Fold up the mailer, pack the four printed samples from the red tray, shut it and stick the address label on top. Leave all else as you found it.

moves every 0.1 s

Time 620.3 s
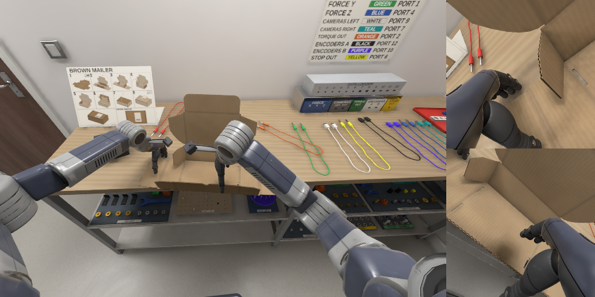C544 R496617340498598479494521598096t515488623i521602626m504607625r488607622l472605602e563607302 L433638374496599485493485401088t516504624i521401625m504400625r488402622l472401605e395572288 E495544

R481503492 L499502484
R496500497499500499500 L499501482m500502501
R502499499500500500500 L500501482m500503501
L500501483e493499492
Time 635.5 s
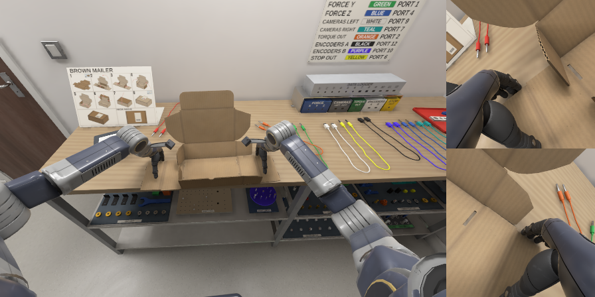C544 R542638376505599486494514599096t515488623i521607624m504609625r488607622l473601604e584605295 L433639369497599486507486401089t515505625i521402625m504400625r488401622l472401605e393574286 E495544

R502502483m499496501 L501501486m500502500
R501502483498501500500m499495501 L501501485498501500500e495498495
R502502482498501500500m500495501 L502501485i501500500m500503501e496498496
R502502482m500495501 L502501485499501500500e495500494
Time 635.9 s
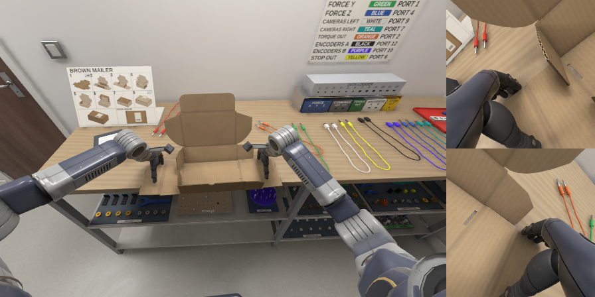C544 R542638369504599486495514599096t515488623i521607624m503608625r488607622l473601604e586608290 L434638364497599485507485401089t515505625i521401625m504401625r488401622l472401605e390573283 E495544

R502500483498501500500i500499500m501495501 L501500486
R501490490m501494501 L500490492499501499500
R500478500499500501500i500499500 L500478499m500503500
R501474506502500504500m500501500e504488509 L500473501503501498500m500500499
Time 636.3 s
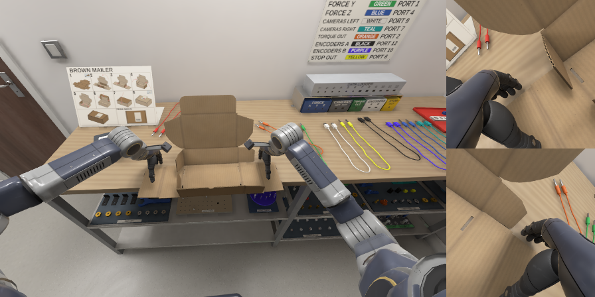C544 R542632367503599486495514599096t515488623i521605624m504602626r488607622l473601604e587608290 L434632362498599485505486401087t515505625i522401625m504404626r488401622l472401605e388571280 E495544

R502479507504501507500m500503499 L500476496506502495500m500499500
R504485508507501511500i500501500m500504499 L499481490510504493500m500498500
R504491509510501515500 L500487484514505490500e482512464
R505496510512501517500m500501500 L500491481516506488500
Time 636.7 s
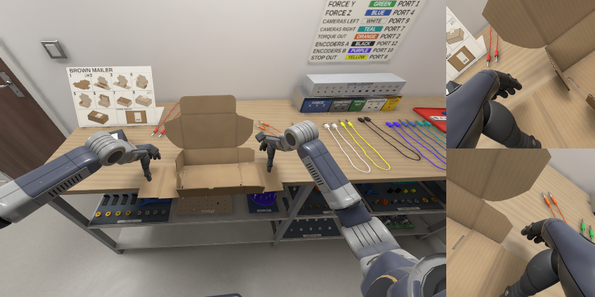C544 R543627371488599495495504600096t515488623i521606624m504606625r488607622l473601604e588609287 L434626358507600500499500400088t515505625i522401625m504402625r488401622l472401605e381573269 E495544

R505498510512501519500 L500492480517507488500
R505500511513501519500 L500493480518507487500
R506501511513502519500 L500494480518507487500
R505500511513502519500 L500494480517507487500e499514452
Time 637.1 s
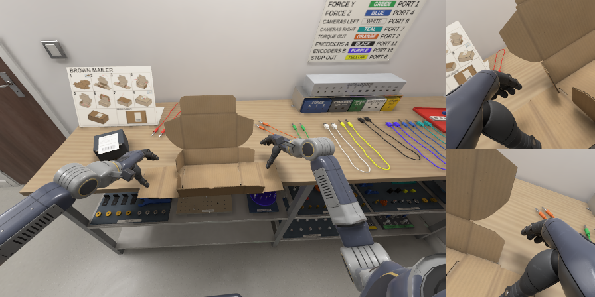C544 R544627378457589516500482598096t515488623i521606624m504606625r488607622l473601604e586618276 L435622350529592527490531405088t515505625i522402625m504402625r488401622l472401605e378584246 E495544

R505500511513501519500 L501494480517507487500
R505501509511501517500 L500495483515506489500e500500468
R504501507509501514500 L499496487512504491500e509518472
R503501507508501512500 L499497489511503492500e524542472
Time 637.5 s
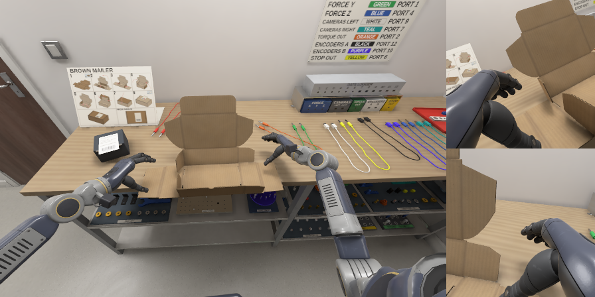C544 R545626383438572530507467594096t515488623i521606624m504606625r488607622l473601604e581623269 L435620344545578542490552415088t515505625i522402625m504402625r488401622l472401605e379588230 E495544

R503501505506501508500 L500497492508503494500e525540479
R501500501 L501497496504502498500e513519493
Le503504500
hold
Li499501500l500499500
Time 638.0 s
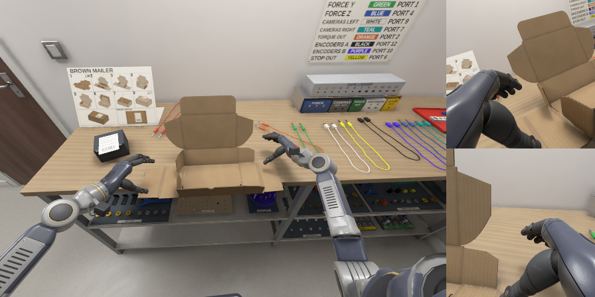C544 R546627384435568533509464593096t515488623i521606624m504606625r488607622l473601604e580624268 L435619343549574546491557418088t515505625i522402625m504402625r488401622l472401605e386599224 E495544

R491503498500500501500 Lt500492500i499509500m500509500r500509500l500506503
R478507498 Lt500489500i500512500m500512500r500512500l501509504
R470508496 L498507493504502500500t500490500i500512500m500512500r500511500l501511503e516520490
R468506495 L493517485511504499500t500491500i500505500m500505500r500505500l500505501e543545476
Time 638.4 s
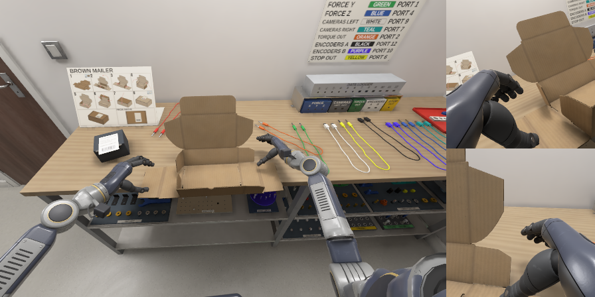C544 R538629383434568533509464593096t515488623i521606624m504606625r488607622l473601604e577625268 L435621342549573547489558419067t515495625i521413625m504413625r488412622l473410609e388602222 E495544

R470504494 L492519481514504499500t500497500i500505500m500505500r500505500l500505500e555548475
R477502494 L496515484513504499500t500498500i500503500e538528484
R482502495 L498513487511504499500t500498500e503498490
R482502497 L496514488509503500500e482482493
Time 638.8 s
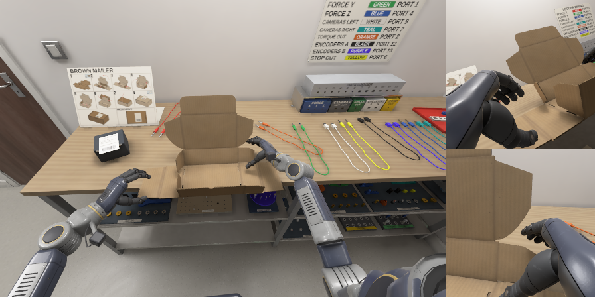C544 R527631382434568533509464593096t515488623i521606624m504606625r488607622l473601604e573627267 L433627337554563556487572432059t515491625i521417625m504417625r488417622l473415609e403614214 E495544

R479503496500499500500 L492518486511503500500t500495500i500504500m500502500e481482495
R474505494 L491522482515504499500t500499500i501500500m500500499e490491498
R476506493 L489525480517504499500t500495500i500503500m500502500e503504502
R483508493 L489526479518505499500t500501500i500498500m500499500e515516507
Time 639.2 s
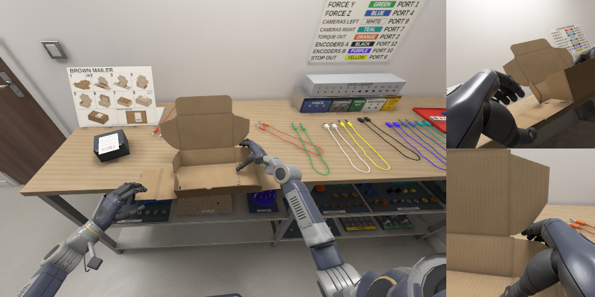C544 R516633380434568532509464593096t515488623i521606624m504606625r488607622l473602604e570628266 L429636329558549566484585450054t515488625i521419625m504418625r488417622l473416609e400610212 E495544

R491511493l499502499 L491525478519505500500e522522511
R497513494l499502499 L492526479518505500500e524524517
R501511495l499503498 L495530487515505499500e522524528
R499510496 L500535500510504499500e516520540
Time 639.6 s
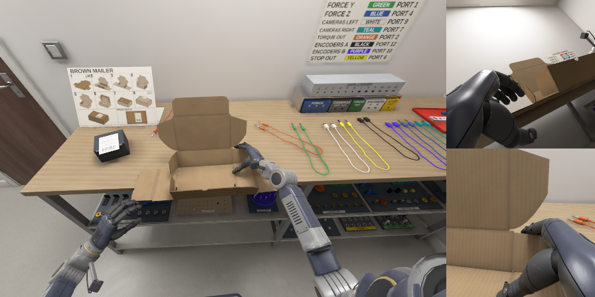C544 R515636378434567532509464593096t520491624i521606624m504606625r488607622l472603603e568629264 L424648322562529572483596476055t515488625i521418625m504418625r488417622l473416609e409620221 E495544

Rt494496498 L503536513505503500500e510514546
Rt493494498l500502499 L504531523e505507549
Rt492494497i500499500 L504520526e502502542
Rt491493497 L502506525e501500529
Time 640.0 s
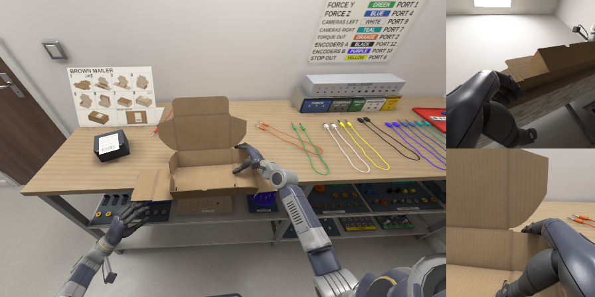C544 R515636378433568532509465593096t520491624i521606624m504606625r488607622l472603603e569629264 L426660330564526572482597481055t515489625i521418625m504418625r488417622l473416609e412624241 E495544

Rt490493497i500499500 L499493518498500501500e502501509
Rt489493497 L497483509497500502500e505503489
Rt488493496 L496477503497500503500e507504480
Rt487492496 L497475500496501504500e508504479
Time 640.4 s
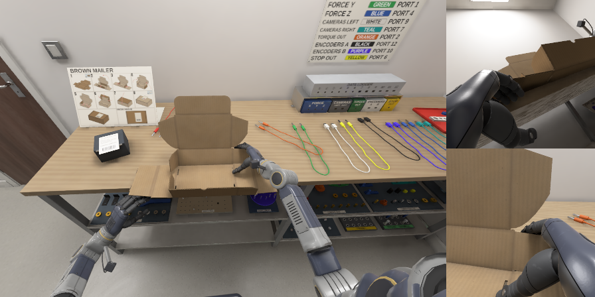C544 R515636378433567532509465593096t520491624i521605624m504606625r488607622l472604602e569629264 L425654335564530571480595478055t515489625i521418625m504418625r488417622l473416609e414625239 E495544

Rt488491496 L498473500494503505500e505502484
Rt491491496 L499472502493505507500e498499490
Rt489490495 L501470504493509508500e486493496
Rt485491494 L504467505493512508500e475487503
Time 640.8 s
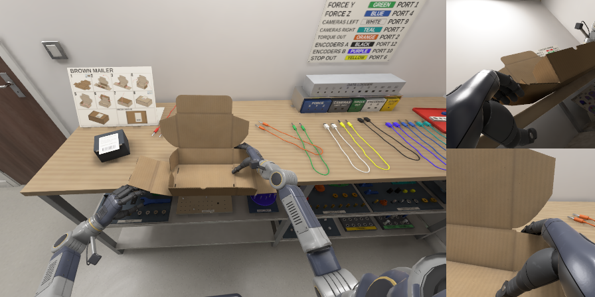C544 R514636378433567532509465593096t520491624i521605624m504606625r488607622l472604602e568629264 L424643336566543562468590471055t515489625i521418625m504418625r488417622l473416609e412624234 E495544

Rt483490494 L506468506494515507500e469481512
Rt485489494 L508471507496516506500e469478521
Rt485489494 L510474509497517504500m500498500e472477528
Rt486488494 L513475510498518503500
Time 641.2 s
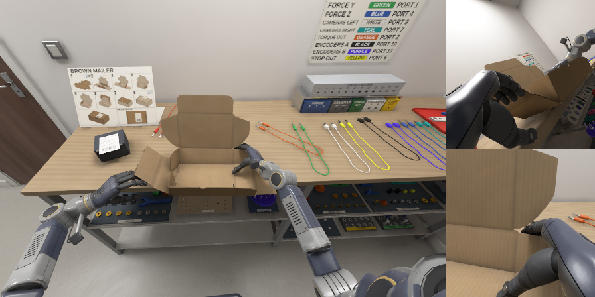C544 R514636378433567532510465593096t519490624i521605624m504606625r488607622l472604602e569629264 L427632338573553544454585473055t515489625i521418625m504418625r488417622l473416609e399615242 E495544

L517476512499518501500
Rt486488493 L521478515500518499500
Rt486488493 L525482517501517498500i500498500m500501500
Rt486487493 L529487519501514498500i500497500
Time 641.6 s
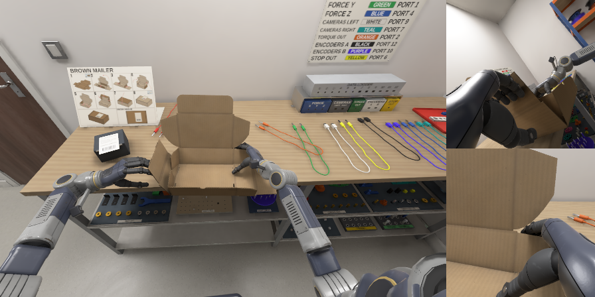C544 R515636378433567532510465593096t519489623i521605624m504606625r488607622l472604602e569629264 L436621344582553519448585488055t515489625i521419625m504417625r488417622l473416609e396606261 E495544

L532491519501510499500
L533495519500508499500
Rt486487493 L526497515500506499500
L513499506i500498500
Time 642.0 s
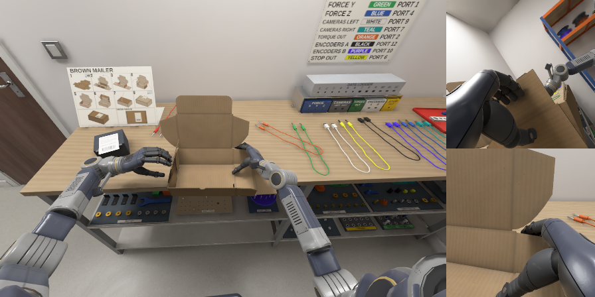C544 R514636378433567532510465593096t519489623i521605624m504606625r488607622l472604602e568629264 L448619351585552509449586495056t515489625i521418625m504418625r488417622l473416609e401602276 E495544

hold
Rt486487493 L501500499
Rt486488493
Rt493505499i500488501m500492500r500493500l500495503
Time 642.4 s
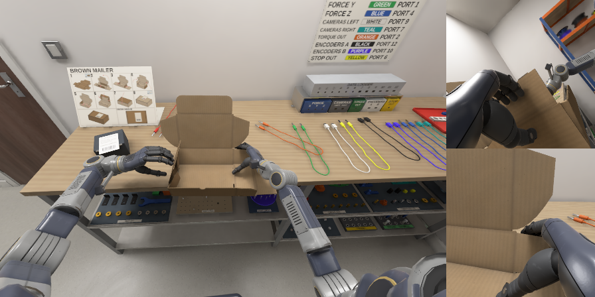C544 R515636378433567532510465593096t519489623i521605624m504606625r488607622l472604602e569629264 L450619351585551508449586495056t515489625i521417625m504418625r488417622l473416609e402602276 E495544

R499509496t495512500i500483501m500488500r500488500l500491505
R499508495t495513501m500488500r500489500l500491505 Li499499500
R499506495t494510501i500500501m500489500r500489500l500491504
R500505496m500495500r500496500l500496502
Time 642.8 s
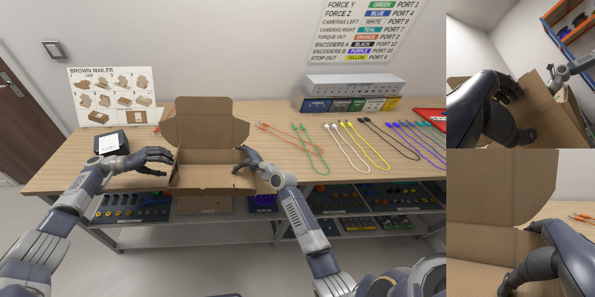C544 R514637376434567532509465593081t521496624i522593625m504593625r488593622l472593608e568630262 L449619352585551508449586495056t515489625i521417625m504418625r488417622l473416609e402602276 E495544

R499507496m500495500r500496500l500497501
R497509498t494508499i499500500r500497500 L506501502500500502500
R497509498t494501500i499498500m500499500l500499500 L515501505499500507500
R497509497t495506502i499494501m500499500 L521501507499500511500
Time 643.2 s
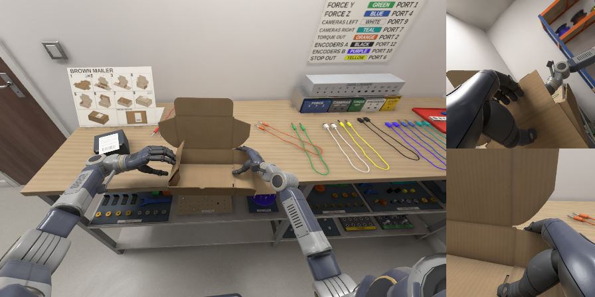C544 R515637375433568531508465593079t521498624i521597625m504588625r488589622l473588609e568630262 L452619353583555508445583495056t515489625i520417625m504418625r488417622l473416609e402602277 E495544

R497510497t495512502i499491501m500498500 L522501507499500513500i501499500
R496510496t495512502 L520502506499500514500
R496511496t495513501i499491501m500496500r500498500l499501499 L517503506500500515500i501500500
R496511497r500497500 L514504507502500515500t499496499i500502500m500501500r500506500l500505500
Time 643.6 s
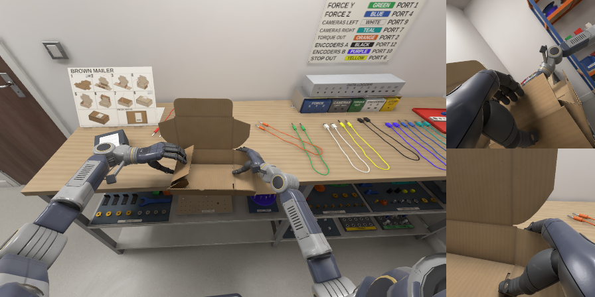C544 R515637374434568532508465593072t520503626i522594625m504586625r488588622l473586610e567630261 L459620355572569507431572494060t516492625i521417625m504418625r488417622l473416609e400599279 E495544

R496511497t495510500 L511504508504500514500t499491499i500504500
R497509496i499492501m500498500r500498500l499502499 L509503508506501514500
Rt496496499i500497500m500501500 L509503507508502514500m500501500
Rt496493499i500499500 L508503506507501511500t499491500
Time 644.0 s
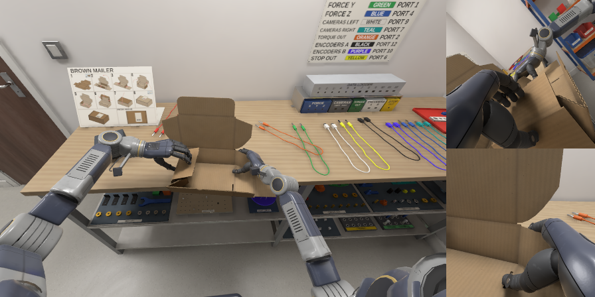C544 R515638373434567533509464593058t519513626i521590626m504583625r488585622l473584611e566631259 L461622359555583511416555499059t517493624i521418625m504419625r488423622l473420609e399594282 E495544

L506502504
hold
hold
Rt495492500i500499500 Lt498492500
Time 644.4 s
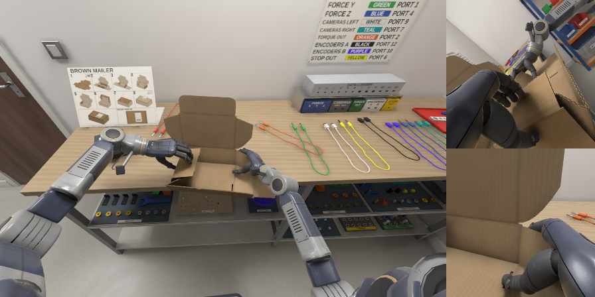C544 R515638374434567533509464593059t520513625i521591626m504585625r488585622l473583611e566631259 L462622360548586515413549501059t517493624i522419625m504420625r488423622l473420609e399593282 E495544

R496507498500497499500t495489500i500501500m500501500 L502502502500502500500t498494500i499500500m500499500
R496507499502492499500t495488499 L498502506500505500500
R496507500503488499500e516494511 L495502510501507500500e511487519
R496506500503487498500e517493513 L493502512500507499500
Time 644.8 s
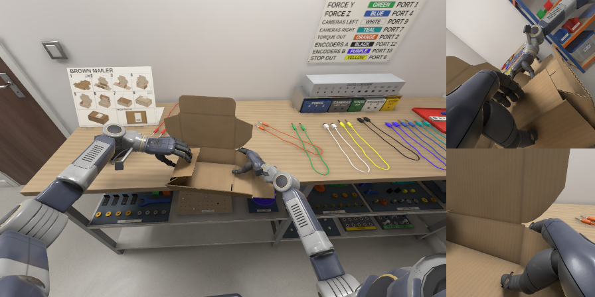C544 R514638374430566527499461592061t522512625i521592625m504585625r488585622l473583611e570629261 L460623363549587511413548508056t516490624i521418625m504419625r488423622l473420609e401590287 E495544

R496505499505489498500e511495510 L491501512500507500500t499498500i500501500
R496504497507492498500m500501500 L490501510500507500500t499498500i500503500m500502500r500502500l500503500
R496503496508495497500t491488499i501500500 L492499507500506500500t500501500i500501500m500499500r500494500l500496500
R496503496509496497500 L496499503l500496500
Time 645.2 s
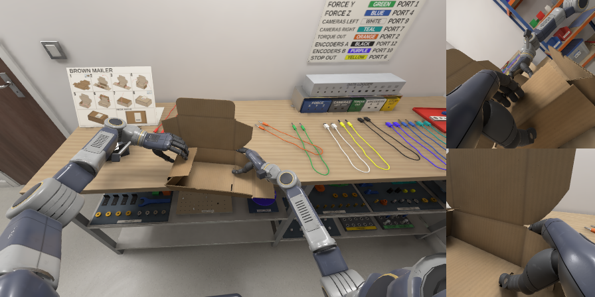C544 R513637373429565526490454588062t524512625i520592625m504586625r488585622l473583611e572628263 L457622366550586507414549515054t515488624i521417625m504420625r488423622l473421609e408584296 E495544

R496503496510496497500 Lt500501500
R496502496510497497500t490486500i501502500 Ll500497500
R496501496508498497500
R496502497506498498500
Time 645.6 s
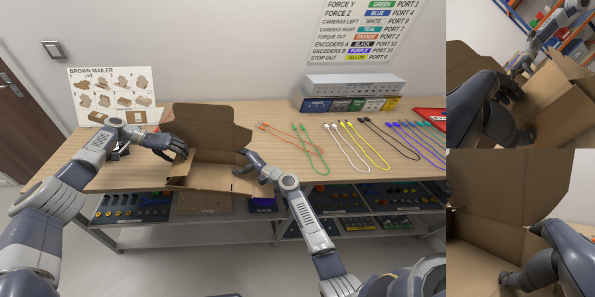C544 R513637373429563531487445583058t526514626i519589626m504586625r488585622l473583611e571629261 L456622367550586506414549516056t515489624i521418625m504418625r488417622l473415609e409583296 E495544

R496502498504498498500
Rt489486499i502503499
Rt489490500i502500500m500499500
Rt489494500i502499500m500498500 L500502499501500501500t500495500i500504500m500504500r500504500l500504500
R497503498t489492500i502500500l500503498 L501503499503499504500t500493500i500507500m500507500r500508500l500507500
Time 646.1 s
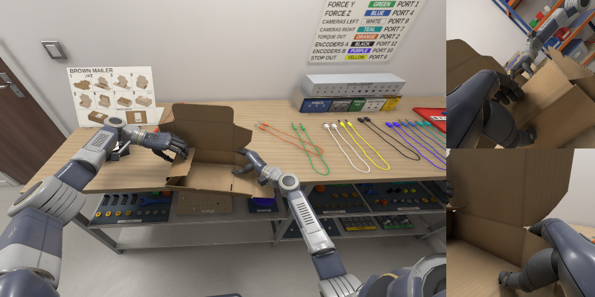C544 R513637373428563531487445582057t526515626i518588626m504586625r488585622l473584611e570629261 L456622367550586506414549516056t515489624i521418625m504418625r488417622l473415609e409583296 E495544

R497504498t489496499i502496499m500494500r500494500l500497498 L502505499505498508500t500494500i500503500m500501500r500506500
R497505499t489494499 L502507499505498510500t500492500i500506500m499500500r500504500l500504500
Rt489493499i502498500 L502509500505498511500t500494500i500506500m500498500
Rt489491500 L503510501506497511500i500508500m500501500r500502500l500502500
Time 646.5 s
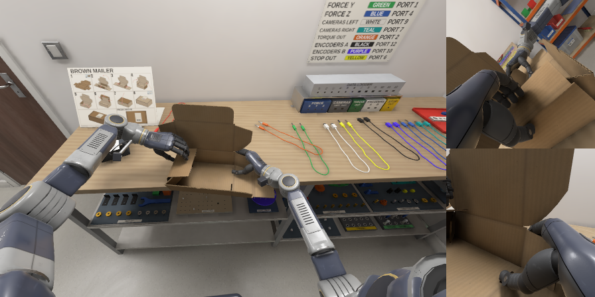C544 R513637373428562531487444582052t526516624i519586625m504580625r488579622l473580609e570629262 L457622367540591514409537518047t515481624i521417625m504421625r488424622l472422609e404583294 E495544

L502512501507497511500t500496499m500502500r500502500l500502500
Rt489490500i502499500 L502516502507497510500t500496499i499509500r500503500l500502500
L502520503507497510500t500496499m500502500l500502500
L502523504508497511500e492502492
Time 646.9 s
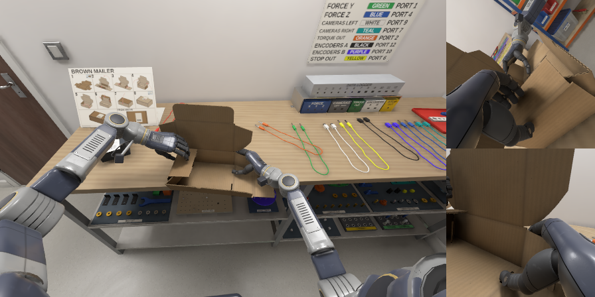C544 R513638374429562531487444582052t526516624i518587625m504580625r488579622l473580609e570629263 L457622368532592523406528518044t515479624i521417625m504423625r488427622l472424609e400584291 E495544

Ri503500500m500501500 L502526505509496511500i500510501
L501530506509495511500t500497500m500501500l500501500
L501533508508495512500r500501500
R497504501 L500536509507495513500i501510501
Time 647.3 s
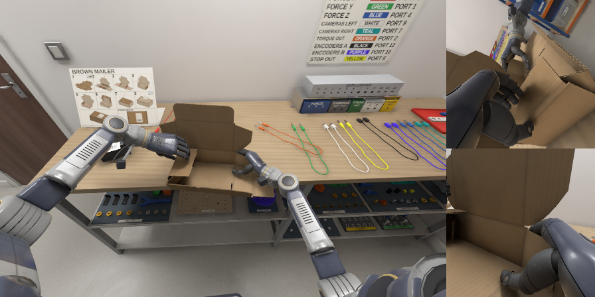C544 R513638375429563532487444582052t525517624i518588625m504581625r488579622l473580609e571629265 L457621369525589537404520518041t515477624i520418624m504425625r488428622l472426609e396584288 E495544

R500503505499500500500 L500503505498500499500t500497500m500501500r500501500l500501500
L500503506495501498500
R501503503t490489500 Li502509500m500501500r500501500l500502500
Rt489493500i500501500m500507500r500509500l500508501 L501505500t501496499i500506500m500502500r500499500l500499500
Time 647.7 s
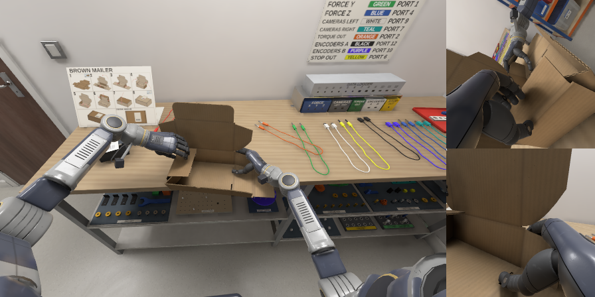C544 R513637373428562530488446583055t526514624i521586625m504581625r488579622l473580609e571629262 L457620367528589535404523518036t515476624i521423625m504425625r488429622l472427609e396585285 E495544

Rt489496500i500496500m500503500r500505500 Lt500495499i500507500l500499500
Rm500494500r500493500l500492500 Lt500494499i500508500m500502500
Lt501493499i500509499m500502500
Lt501497500i501507499m500501500r500504500l500504500
